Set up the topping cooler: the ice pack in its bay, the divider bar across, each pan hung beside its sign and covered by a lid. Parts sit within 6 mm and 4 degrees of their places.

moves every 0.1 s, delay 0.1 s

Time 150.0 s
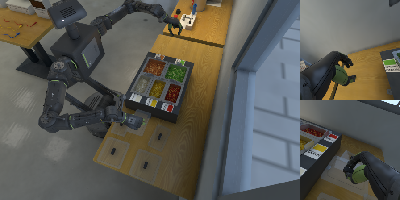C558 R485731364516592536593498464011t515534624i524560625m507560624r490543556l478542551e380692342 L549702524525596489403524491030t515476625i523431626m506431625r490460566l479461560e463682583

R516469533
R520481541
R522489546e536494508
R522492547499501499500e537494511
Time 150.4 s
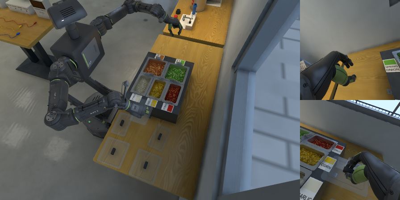C558 R491718377515592536593499464011t515534624i524560625m507560624r490543556l478542551e390689344 L549702524525596489403524491030t515476625i523431626m506431625r490460566l479461560e463682583

R522493547e537494513
R521493546e540495517
R522491546e539495519
R522492546500500499500e538492522
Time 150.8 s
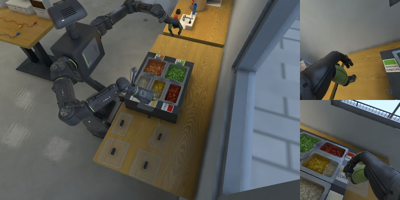C558 R500716395516592535593498464011t515534624i524560625m507560624r490543556l478542551e406686349 L549702524525596489403524491030t515476625i523431626m506431625r490460566l479461560e463682583

R522493546
R520496543
R515504533
R509514521
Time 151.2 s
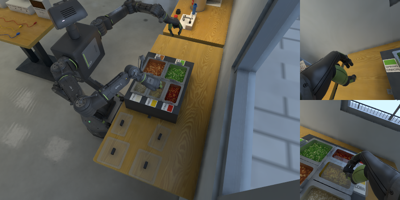C558 R511713417515592535593498464011t515534624i524560625m507560624r490543556l478542551e423683360 L549702524525596489403524491030t515476625i523431626m506431625r490460566l479461560e463683583

R503514509
R500506502
R498501500
hold
